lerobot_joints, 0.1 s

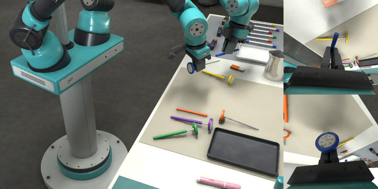R joints -27 49 96 -19 33 -16, 647 47 116, 13 21 -97, -85 53 0, 3. L joints -5 46 81 -8 61 -109, 694 215 125, -12 -21 -97, 87 -50 0, 8. Camera 1031 -945 750, -44 67 -59, 84 55 1
{"right_j1.pos": -27.2, "right_j2.pos": 48.7, "right_j3.pos": 96.4, "right_j4.pos": -19.0, "right_j5.pos": 33.0, "right_j6.pos": -16.1, "right_grip.pos": 3, "left_j1.pos": -5.0, "left_j2.pos": 46.4, "left_j3.pos": 80.7, "left_j4.pos": -7.9, "left_j5.pos": 60.7, "left_j6.pos": -109.5, "left_grip.pos": 8}

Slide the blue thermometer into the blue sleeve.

{"right_j1.pos": -27.5, "right_j2.pos": 47.7, "right_j3.pos": 98.0, "right_j4.pos": -18.5, "right_j5.pos": 32.3, "right_j6.pos": -18.1, "right_grip.pos": 0, "left_j1.pos": -5.0, "left_j2.pos": 46.4, "left_j3.pos": 80.7, "left_j4.pos": -7.9, "left_j5.pos": 60.7, "left_j6.pos": -109.5, "left_grip.pos": 0}
